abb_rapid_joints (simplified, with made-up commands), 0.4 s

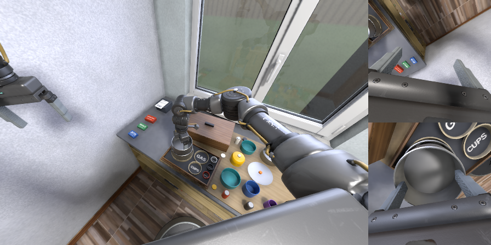R joints 81 8 -106 70 -71 -3 54, 566 -101 137, 0 0 -100, -99 -16 0, 102. L joints 146 37 -131 108 -76 39 150, 470 330 521, 0 0 -100, 0 100 0, 110. Torso joints 841. Base. Camera 129 -17 778, 68 -15 -72, -22 -98 0
T_ROB_R: MoveAbsJ [81.1,8.3,-105.7,70.1,-71.0,-2.6,53.5], v10, fine, tool0;
T_ROB_R: g_MoveTo 101.6;
T_ROB_L: MoveAbsJ [145.8,37.5,-130.6,108.4,-75.7,39.0,150.2], v10, fine, tool0;
T_ROB_L: g_MoveTo 110.0;
Set_torso [840.9];
Set_base [0.0,0.0,0.0];

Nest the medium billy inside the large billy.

T_ROB_R: MoveAbsJ [76.2,6.4,-107.9,63.3,-66.6,-3.9,49.3], v150, fine, tool0;
T_ROB_R: g_MoveTo 105.9;
T_ROB_L: MoveAbsJ [145.8,37.5,-130.6,108.5,-75.7,38.9,150.3], v10, fine, tool0;
